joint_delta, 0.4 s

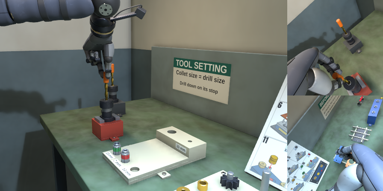R joints 134 58 -99 131 -97 98 -10, 470 -227 1219, 65 38 -66, 18 -92 -35, 96, tips 15 -12 123, 21 106 124, 4 106 125, -13 107 122, -28 104 102. L joints 106 77 -100 104 57 -101 103, 489 523 1057, 7 1 -100, -16 -99 -2, 7, tips 16 -33 124, 24 -54 126, 6 -56 125, -10 -43 56, -22 -42 51. Torso joints 700. Camera 172 -138 1169, 55 80 -24, 82 -57 1

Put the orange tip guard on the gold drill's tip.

L506498506498503491493499t500501500i500499500m500499500r500500500l501501501
